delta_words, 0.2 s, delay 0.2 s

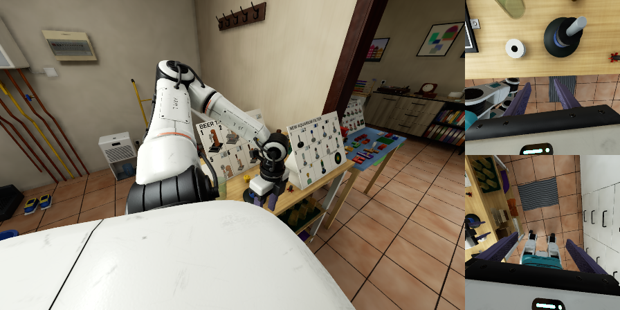R 283 150 20, 0 100 0, 23 0 -97, 128. L 111 455 348, 0 100 0, 78 0 63, 62. Base. Head 77 32. Camera 523, 0 53 84, 100 0 0

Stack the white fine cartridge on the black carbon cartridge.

R right 0 L left 26 up 10 away 28 cw 1 open 4 B500500500
